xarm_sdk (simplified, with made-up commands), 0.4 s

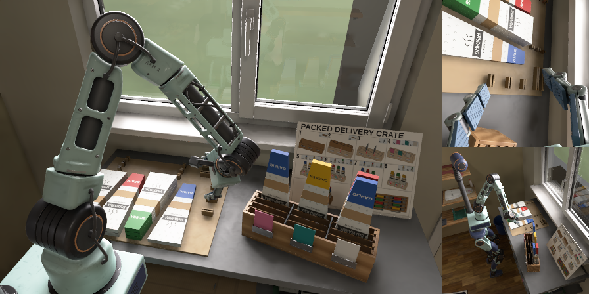R 412 -174 217, 53 45 -72, 67 31 68, 92. Base. Camera -342 -384 846, 82 18 -55, 21 -98 -1
arm.set_servo_cartesian([412.3, -173.8, 217.2, 136.9, -7.7, 122.1])
arm.set_gripper_position(564)
base.move(0.0, 0.0, 0.0)

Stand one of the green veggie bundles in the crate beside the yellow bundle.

arm.set_servo_cartesian([433.4, -86.3, 203.2, 148.9, 4.8, 140.8])
base.move(0.0, 0.1, 0.0)
